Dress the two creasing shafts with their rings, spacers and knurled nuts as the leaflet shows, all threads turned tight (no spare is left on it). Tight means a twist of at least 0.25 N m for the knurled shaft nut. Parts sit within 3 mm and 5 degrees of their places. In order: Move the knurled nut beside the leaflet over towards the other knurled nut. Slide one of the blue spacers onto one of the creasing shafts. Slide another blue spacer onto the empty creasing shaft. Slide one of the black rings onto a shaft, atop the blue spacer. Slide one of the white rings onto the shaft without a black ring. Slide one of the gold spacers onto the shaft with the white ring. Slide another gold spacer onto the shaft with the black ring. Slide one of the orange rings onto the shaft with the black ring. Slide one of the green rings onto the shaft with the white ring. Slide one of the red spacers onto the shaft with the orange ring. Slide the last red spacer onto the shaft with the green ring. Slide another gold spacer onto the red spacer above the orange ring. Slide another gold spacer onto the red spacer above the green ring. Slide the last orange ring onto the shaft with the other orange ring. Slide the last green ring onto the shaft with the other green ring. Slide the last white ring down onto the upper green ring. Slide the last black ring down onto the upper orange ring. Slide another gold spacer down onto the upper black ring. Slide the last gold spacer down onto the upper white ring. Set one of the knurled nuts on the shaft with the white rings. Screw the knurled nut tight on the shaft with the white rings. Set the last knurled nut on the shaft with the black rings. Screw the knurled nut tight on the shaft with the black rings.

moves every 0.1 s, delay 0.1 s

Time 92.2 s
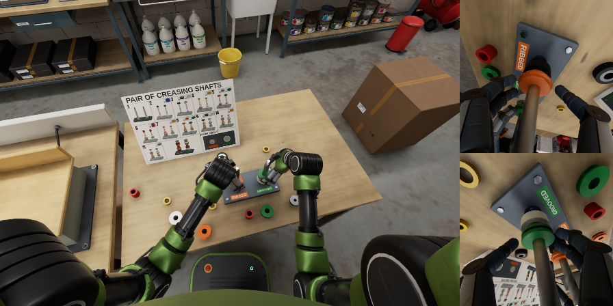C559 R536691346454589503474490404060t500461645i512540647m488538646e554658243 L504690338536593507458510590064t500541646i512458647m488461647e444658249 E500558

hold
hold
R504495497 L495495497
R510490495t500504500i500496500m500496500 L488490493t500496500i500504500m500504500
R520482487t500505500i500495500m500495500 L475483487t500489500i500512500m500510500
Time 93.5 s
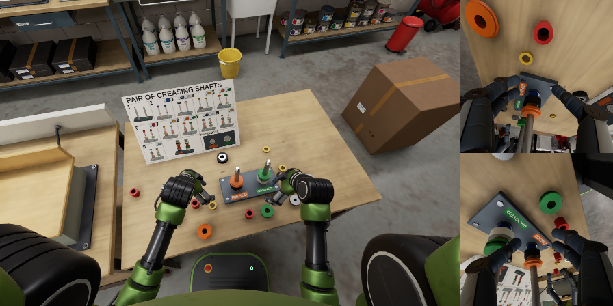C559 R537689323459591504474493404048t500467645i512532646m488533646e553653219 L474691325536593511458506591050t500534645i512466646m488466647e436654223 E500558

R457516468501500497500t500499500i500499500m500499500 L472512488502500501500t500494499i500505500m500505500
R466513475501500498500t500499500 L485507494t500502501i500500501m500499501
R476509483501500499500 Lm500499500
R487505491 L498501499
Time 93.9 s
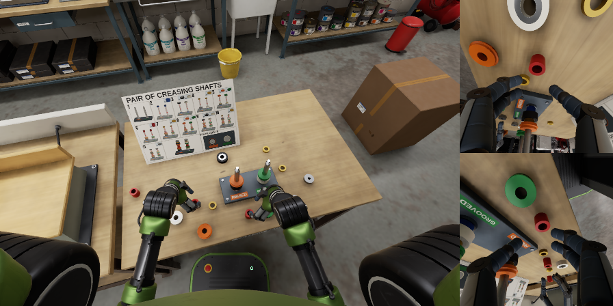C559 R523695311463593506474496403046t500468645i512531646m488531646e568649210 L462696321536593513458504591042t500529645i512470646m488470647e439651213 E500558

Lt500502500
hold
hold
hold
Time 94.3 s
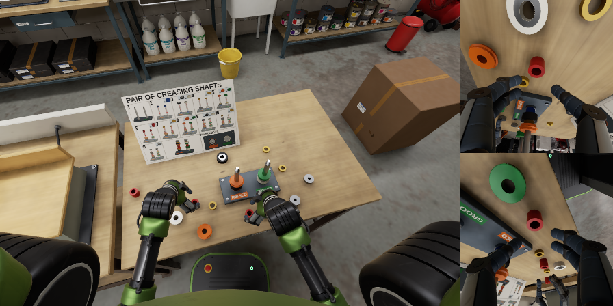C559 R519696309463593507474497403046t500468645i512531646m488531646e572648210 L462696320535593513458504591047t500533646i512469647m488469646e439650212 E500558

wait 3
L500500501
R500500500
hold
hold
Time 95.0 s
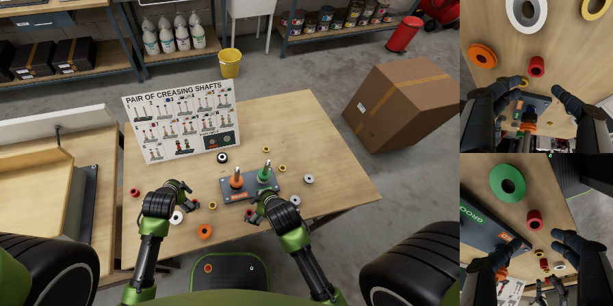C559 R519696309463593506474497403046t500468645i512531646m488531646e572648210 L462696321535593513458503591047t500533646i512469647m488469646e439651212 E500558

R500507501 L501507499
R499515501t500504500i500496500m500496500 L501515499t500496500i500504500m500504500
R499526501m500497500 L501527498t500495499i500504499
R500532500t500502500i500497500 L501533498t500497500i500503500m500503500
R500529500t500506499i500496499m500496499 L500531499t500494499i500505499m500504499
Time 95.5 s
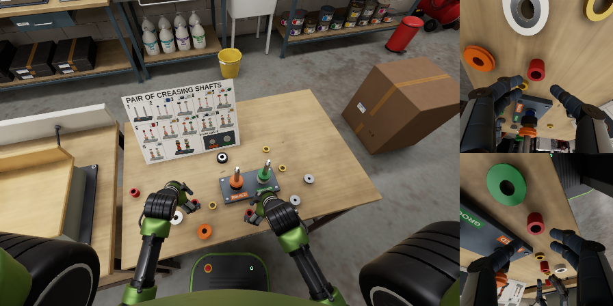C559 R519700309463593506474497403041t500470645i512529646m488529646e572648211 L462700320535593513458504591042t500530645i512471647m488471646e439650212 E500558

R500522500t500512497i500491498m500491498 L500523499t500488497i500509498m500508498
R500512500t500504500i500496500m500494500 L500513500t500496500i500505500m500506500
R500506500t500502501i500497501m500497501 L500506500t500498501i500503501m500503501
Rt500501501i500500501m500500501 Lt500504501i500498501m500502501
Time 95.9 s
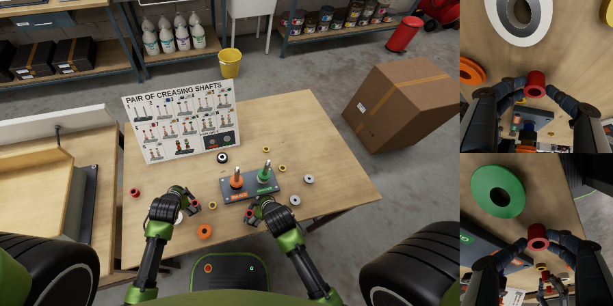C559 R519709309463593506474496403028t500478644i512523645m488523645e571649211 L462709320535593513458504591027t500522644i512477646m488477645e439650212 E500558

R500501500t500510497i500493498m500493498 Lt500503501m500504501
Rt500517493i500487496m500487496 Lt500499500i500502500m500501500
Rt500517492i500486495m500486495 Lt500489497i500509498m500506498
Rt500518493i500484495m500484495 Lt500481494i500515496m500511496
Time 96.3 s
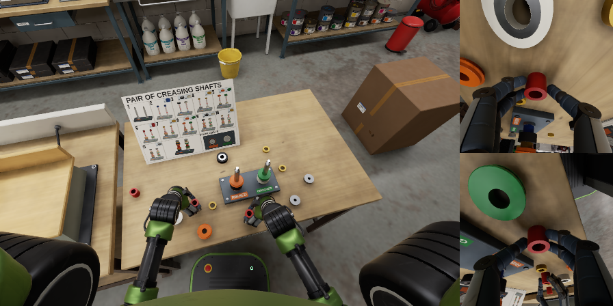C559 R519709309463593506474497403025t500480644i512522646m488522646e571649211 L462710320535593513458504591030t500525645i512476647m488480647e439650212 E500558

R500499500t500517494m500483495 L500499499t500482493i500515495m500513495
R500493500 L500494499t500485494m500512496
R500484501i500485495 L501486500t500484494i500516495m500513496
R503468506 L505472502
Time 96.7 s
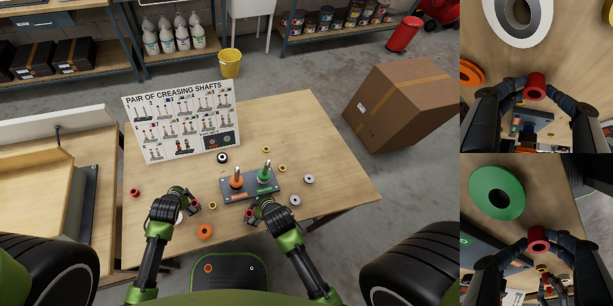C559 R519709310463593506474497403024t500480644i512521646m488522646e571649211 L462709320535593513458504591023t500520644i512478646m488481646e439650212 E500558

R505455511 L511460505t500484494i500517494m500514495
R508445519500499500500 L518450508t500483494
R510442524500498500500 L525447510i500518494
R512441528499497500500 L529446512t500482493m500515495
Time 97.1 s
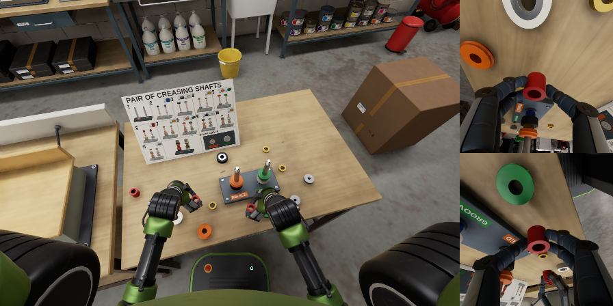C559 R521696313463593507474497403024t500480644i512521646m488522646e568650212 L465698322535593513458503591023t500520644i512479646m488481646e437651214 E500558

R513441529 L530447513
R513441529500497500500 L530446513
R514441529 L531447513
R515443532500497499500 L533447513
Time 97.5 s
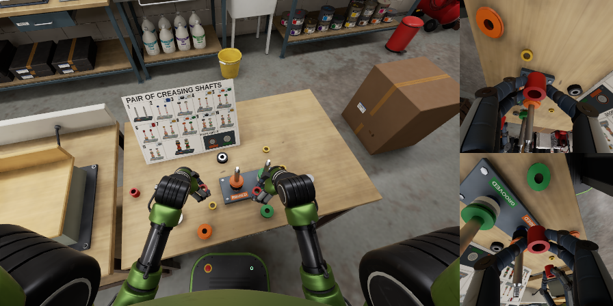C559 R525676322463593505477496403024t500480644i512521646m488522646e560655224 L475679326535593513458503591023t500520644i512479646m488481646e435655226 E500558

R516448536500497499500 L534449514
R519459542500497500500 L538453516
R520472545500497500500 L542459518
R518486538 L546471518
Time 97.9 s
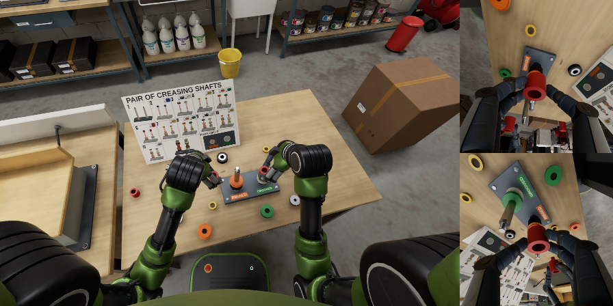C559 R530658334463593504481497402024t500480644i512521646m488522646e554658247 L487662330535593513458503591023t500520644i512479646m488481646e441658244 E500558

R513496527 L546482518
R507501513 L538494513
L526500509500500500500
L513502504
